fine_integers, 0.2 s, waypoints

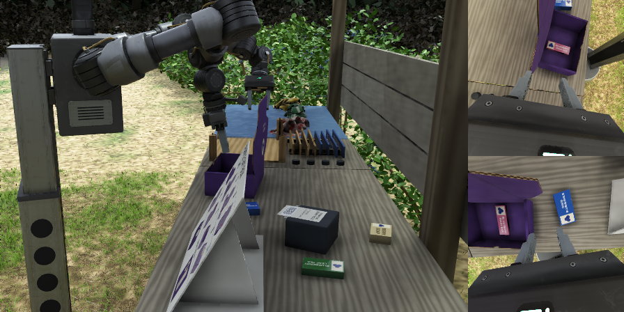R 432 -195 191, 22 -4 -97, -29 -96 -3, 41. L 670 128 250, -23 -51 -83, -90 43 -2, 55. Base. Camera -17 -1575 562, 32 91 -27, 95 -33 1
43238,-19528,19069,30856,-4555,3592,4145,67032,12790,25030,13883,-22154,4484,5528,0,0,0

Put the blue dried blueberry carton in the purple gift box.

43704,-22694,16046,30811,-3975,3784,6167,67050,12719,25027,13884,-22158,4470,5528,17,0,-4
